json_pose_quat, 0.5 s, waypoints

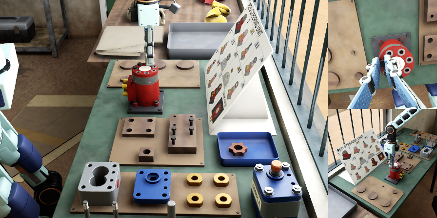R 505 77 968, 0 1 -100, -12 -99 -1, 12. Base. Camera 314 -1095 1527, 16 83 -53, 98 -21 -2
{"arm": {"position": [0.505, 0.077, 0.968], "rotation": [0.006, -0.998, 0.060, 0.002], "gripper": 0.012}, "base": [0.000, 0.000, 0.000]}

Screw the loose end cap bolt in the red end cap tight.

{"arm": {"position": [0.503, 0.073, 0.968], "rotation": [0.000, -0.853, 0.522, 0.003], "gripper": 0.007}}
